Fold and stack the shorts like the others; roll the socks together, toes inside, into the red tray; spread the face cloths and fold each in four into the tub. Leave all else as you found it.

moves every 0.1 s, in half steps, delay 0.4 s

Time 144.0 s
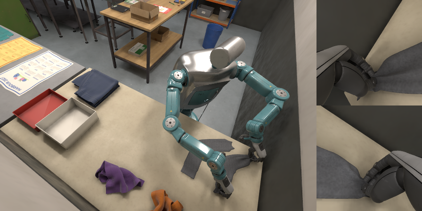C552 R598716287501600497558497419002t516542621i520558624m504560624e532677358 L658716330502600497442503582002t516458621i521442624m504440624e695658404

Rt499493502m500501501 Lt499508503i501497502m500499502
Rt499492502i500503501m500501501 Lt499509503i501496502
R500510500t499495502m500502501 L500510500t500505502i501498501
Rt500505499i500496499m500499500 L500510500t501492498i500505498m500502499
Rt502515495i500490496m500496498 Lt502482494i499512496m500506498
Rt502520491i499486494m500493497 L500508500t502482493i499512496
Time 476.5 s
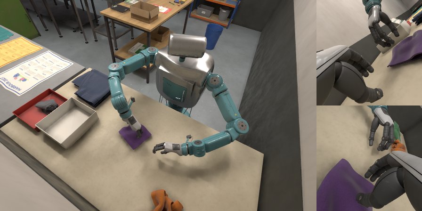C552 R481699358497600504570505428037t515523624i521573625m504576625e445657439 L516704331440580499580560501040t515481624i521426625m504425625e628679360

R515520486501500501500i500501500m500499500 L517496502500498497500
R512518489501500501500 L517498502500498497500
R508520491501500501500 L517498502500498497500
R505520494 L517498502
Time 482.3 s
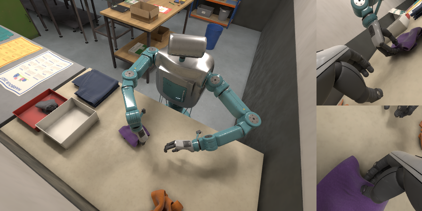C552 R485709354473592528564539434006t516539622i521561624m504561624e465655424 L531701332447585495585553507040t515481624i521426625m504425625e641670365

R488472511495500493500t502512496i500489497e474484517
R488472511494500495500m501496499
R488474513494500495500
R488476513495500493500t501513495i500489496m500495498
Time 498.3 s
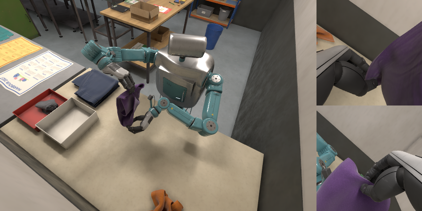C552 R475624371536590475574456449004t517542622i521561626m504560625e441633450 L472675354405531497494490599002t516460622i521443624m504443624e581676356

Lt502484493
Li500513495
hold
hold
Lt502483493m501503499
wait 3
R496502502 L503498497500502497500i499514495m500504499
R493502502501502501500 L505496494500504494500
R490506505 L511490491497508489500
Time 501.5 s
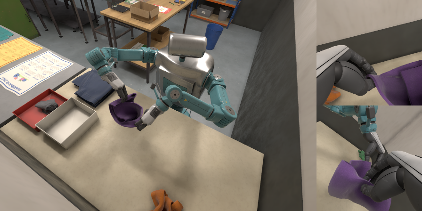C552 R465643373517596480564473428004t516541622i521560625m504560624e433639459 L488651344452587507539514591000t517459623i522445625m505447623e588639354

R500504500500502500500t501508498i499491497m500496499 L501490501
Rt500497501i500498499m501500500 L501490501
Rt500489502i500505500m500505501 L503490500
Rt500491501i500503500m500502500 L503490500
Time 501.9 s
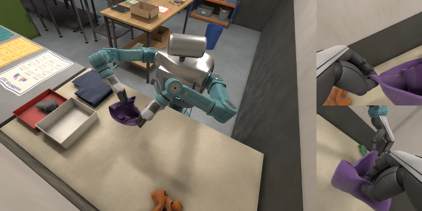C552 R464647372515597481562476426004t516541622i521560625m504560624e432640460 L489646343461592503545517588000t517459623i522445625m505447623e587634356

Rt500487501i500509500m500508500 L501490501
Rt500495500i500502500m500502500 L501490501
Rt500493500i500506500m500507500 L503490503
Rt500493500i500507500m500507500 L503492503
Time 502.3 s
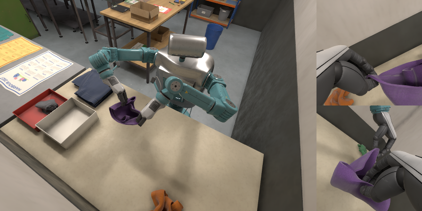C552 R464648372515597481562476425013t515534624i521562625m504563625e432640460 L490644344462593502546517587000t517459623i522445625m505447623e587633356

R499500501501504499500t500494500 L501494501
R495502503503508497500t500498500i500502500m500501500 L500494500499500499500
R491504508504512493500t500498500i500502500m500501500 L501492501497500497500
R488508511504518490500m500501500 L503488503496500496500
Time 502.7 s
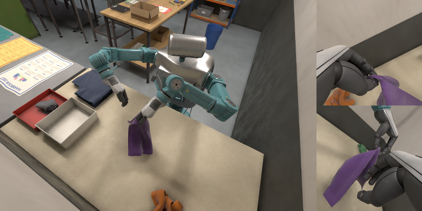C552 R464648372515597481562476425028t515525624i521568625m504568625e432640460 L490641344462593502546517587000t517459623i523445625m505447623e587632357

R484510512505524486500m500502500 L503486505496500496500
R482510514505528483500t500498500i500501500m500502500 L503484505496500496500
R484512512506528484500t500499500 L503484505497500495500
R485512514506528484500t500499500i500501500 L503482505495500493500
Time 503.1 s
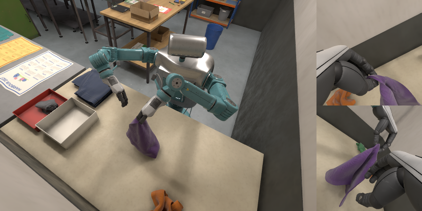C552 R464648373517597482557475422036t515521624i521572625m504572625e431640462 L491640344463593501546517587000t517459623i523445625m505447623e586631357

R488512513506528484500 L504482504494502495500
R488512513505528483500t500499500i500501500m500501500 L503484505496502496500
R489514512506528484500 L503484505497500495500
R491514510506528484500t500499500i500501500 L503484505495500493500
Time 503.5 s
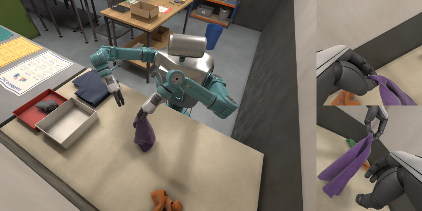C552 R460650376524595481538473412040t515519624i521574625m504575625e428642469 L491637345466594498547518587000t517459623i523445625m505447623e585629358

R494512510506528484500t500499500e495496530 L503484505494500495500
R495514509506528481500t500499500m500501500 L504484504496500496500
R498514509505528483500 L504484504496500496500
R500514506503528481500 L502484504497500495500
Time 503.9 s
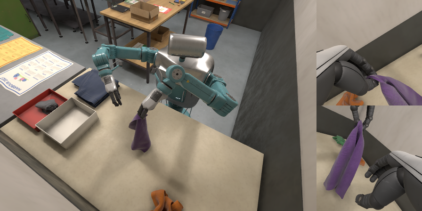C552 R458653379531593480515474405042t515519624i521575625m504575625e426644476 L492634346470595495548519586000t517459623i523445625m505447623e584626360

R500512506499526480500 L502486504497500495500
R500514506494524479500 L503488503496500496500
R499514507492524479500 L503488503496500496500
R500514506492524479500 L503488503496500496500
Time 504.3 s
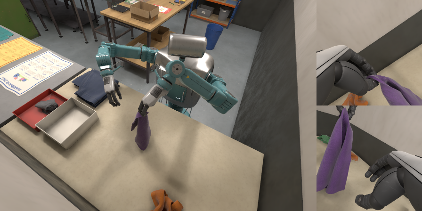C552 R457656380539589475489478403043t515518624i521576625m504576625e425644483 L493630347474596491549521585000t517459623i523445625m505447623e582622362

R502514507493524478500 L502488504
R502514507492524476500 L502488504497500497500
R502514507492524476500 L502488504497500495500e501482511
R505516507493524478500 L503488503497500495500e499484510
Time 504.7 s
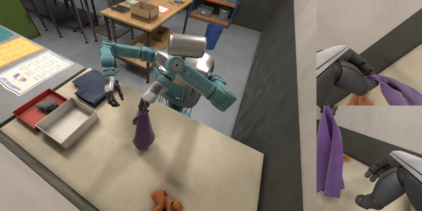C552 R458659381546581464468477408043t515518624i521576625m504577625e424647489 L494627347477597489549522584000t517459623i523445625m505447623e581620363

R505516507493524478500 L504486504497502497500
R503516505492524479500 L503488503497502497500
R504514504492524479500 L502488504496500496500
R506516505492524476500 L502488504
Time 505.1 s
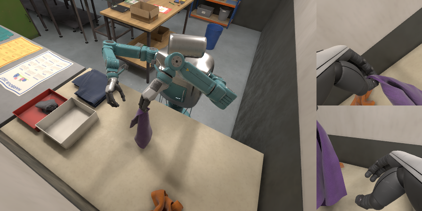C552 R458661382551570451449479417043t515518624i521576625m504577625e423650495 L494625348480597486550522584000t517459623i523445625m505447623e581617365

R506516505492524476500 L502490504497500495500
R506516505493526478500 L503490503
R507516504493526478500e498516496 L503488503497500497500
R510516504492524479500e501516487 L503488503496500496500
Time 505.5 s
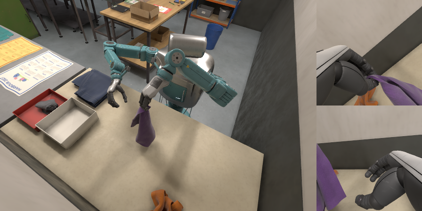C552 R459664383552560439434482427043t515518624i521576625m504577625e423653497 L495622349482597484551523583000t517459623i523445625m505448623e580616366

R510514504492520479500e501518487 L502490504
R506512502493518481500 L502492504497500497500
R504508501495514488500 L501492501
R504506501498508493500 L501494501499500499500
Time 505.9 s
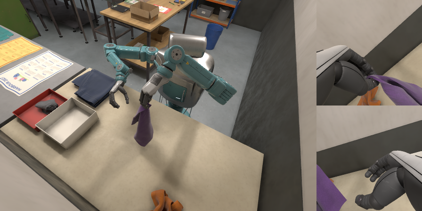C552 R460667383548548427420491441043t515518624i521576625m504577625e423657497 L496620349484597482552523582000t517459623i523445625m505448623e580615367

R503504500500504497500
hold
R500500500
hold
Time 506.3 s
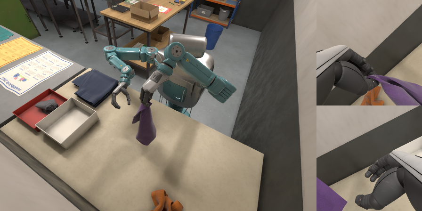C552 R462669384543538418412499452043t515518624i521576625m504577625e423661494 L496618350486597480552524582000t517459623i523445625m505448623e579613369

hold
hold
hold
hold
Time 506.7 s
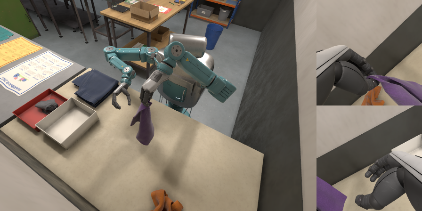C552 R462669384542538418411500454043t515518624i521576625m504577625e423661493 L496618350487597480552524582000t517459623i523445625m505448623e579613369

hold
hold
hold
hold
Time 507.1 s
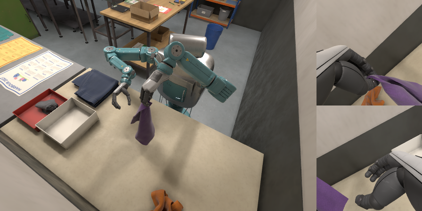C552 R462669384543538418411500454043t515518624i521576625m504577625e423661493 L496618350487597480552524582000t517459623i523445625m505448623e579613369

hold
hold
hold
hold
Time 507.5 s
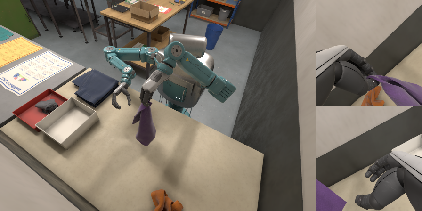C552 R462669384543538418411500454043t515518624i521576625m504577625e423661493 L496618350487597480552524582000t517459623i523445625m505448623e579613369

hold
hold
hold
hold
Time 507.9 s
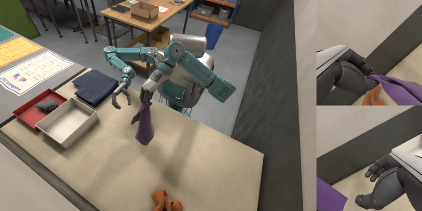C552 R462669384543538418411500454043t515518624i521576625m504577625e423661493 L496618350487597480552524582000t517459623i523445625m505448623e579613369

hold
hold
hold
hold
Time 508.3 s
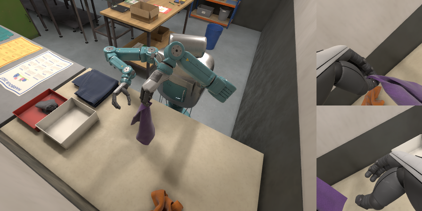C552 R462669384543538418411500454043t515518624i521576625m504577625e423661493 L496618350487597480552524582000t517459623i523445625m505448623e579613369

hold
hold
hold
hold
